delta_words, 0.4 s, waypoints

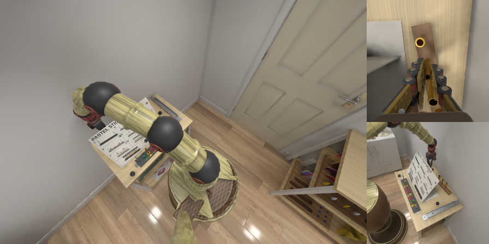R -542 868 420, 1 100 0, -75 1 66, 10. Base. Camera 1755, 1 86 51, 100 -1 0

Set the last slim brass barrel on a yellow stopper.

R right 51 up 154 away 8 tipaway 0 close 10 B500500500
